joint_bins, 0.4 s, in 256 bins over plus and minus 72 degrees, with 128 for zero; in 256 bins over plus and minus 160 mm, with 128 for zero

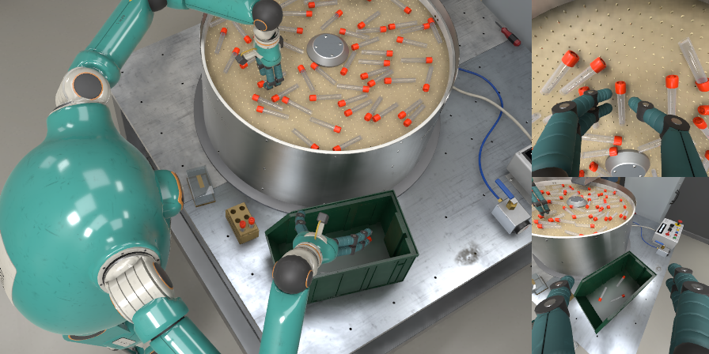R joints 36 69 12 134 -99 74 -84, 459 -227 1105, 65 50 -57, 68 -71 15, 126, tips 0 -75 146, 12 74 147, -12 74 147. L joints 88 70 -56 98 92 -98 -36, 508 264 1000, 5 1 -100, -10 100 0, 22, tips 0 20 145, 12 -19 146, -12 -19 146. Torso joints 455. Base. Camera 13 -798 2522, 22 45 -87, 93 -37 4

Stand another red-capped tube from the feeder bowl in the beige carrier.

128 128 128 128 128 128 128 255 128 128 128 128 128 128 128 128 128 127 127 127 129 126 129 135 44 128 128 128 128 128 128 128 128 128 128 128 128 128
